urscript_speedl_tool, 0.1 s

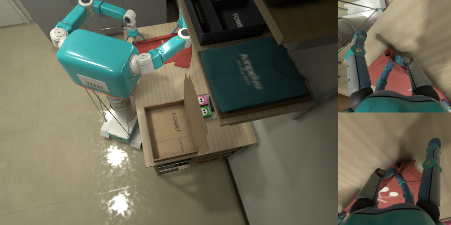R 106 1184 1204, 1 100 -1, 29 -1 -96, 2, tips 0 -5 123, 85 0 118, 0 11 123, -85 0 118. L -257 1184 1095, 3 99 -10, -29 11 95, 1, tips 0 6 124, 75 0 122, 0 -9 124, -76 0 121. Base. Camera 1226, 0 92 39, 100 0 0

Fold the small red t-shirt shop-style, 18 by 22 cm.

speedl(in_tool([0.007, -0.045, 0.042, 0.00, 0.00, 0.00]), a=5) # right
rq_move(255) # right
set_thumb([0.000, 0.000, 0.000]) # right
set_index([0.000, 0.000, 0.000]) # right
set_middle([0.000, 0.000, 0.000]) # right
set_ring([0.000, 0.000, 0.000]) # right
speedl(in_tool([0.005, 0.050, 0.031, 0.00, 0.00, 0.00]), a=5) # left
rq_move(255) # left
set_thumb([0.000, 0.000, 0.000]) # left
set_index([0.000, 0.000, 0.000]) # left
set_middle([0.000, 0.000, 0.000]) # left
set_ring([0.000, 0.000, 0.000]) # left
set_base([0.000, 0.000, 0.00])
